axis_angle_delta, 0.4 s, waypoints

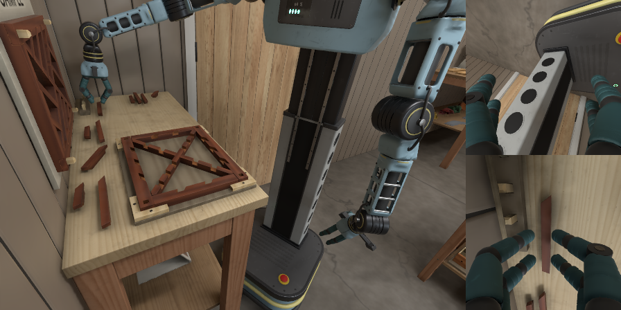R 387 -664 921, 12 -6 -99, -90 42 -14, 20, tips 19 -18 131, 19 18 131, -19 18 131, -19 -18 131. L 26 232 562, -51 -32 -80, 84 -37 -39, 112, tips 19 66 131, 19 -66 131, -19 -66 131, -19 66 131. Base. Camera 760 237 1220, -70 -49 -52, -60 80 6

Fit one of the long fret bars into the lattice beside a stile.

right position: 0.1 0.4 -2.8; gripper: 2.0; index: 0.0 -0.1 0.0; middle: 0.0 -0.1 0.0; ring: 0.0 0.1 0.0
left position: 0.0 0.0 0.0; rotation: -0.93 0.36 0.01 0.1; thumb: 0.0 0.0 0.0; ring: 0.0 0.0 0.0
base: 0.0 0.0 0.0
